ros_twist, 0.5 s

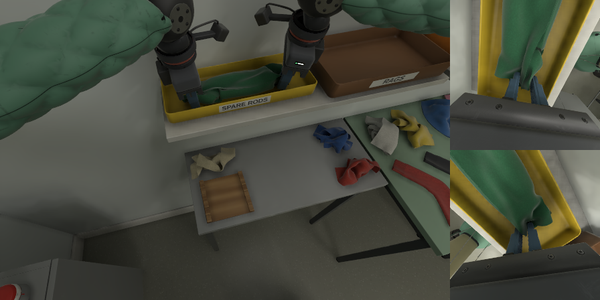R 788 -3 399, 15 6 -99, 92 -38 12, 12. L 781 216 399, 13 -7 -99, -99 -7 -12, 22. Base. Camera 417 211 748, 52 -9 -85, -21 -98 -3

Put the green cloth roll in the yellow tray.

right_twist: {linear: {x: -0.009, y: 0.005, z: 0.000}, angular: {x: -0.01, y: 0.00, z: 0.00}}
right_gripper: {position: 0.013}
left_twist: {linear: {x: -0.011, y: 0.000, z: 0.000}, angular: {x: 0.01, y: 0.01, z: 0.00}}
left_gripper: {position: 0.023}
cmd_vel: {linear: {x: 0.000, y: 0.000}, angular: {z: 0.000}}
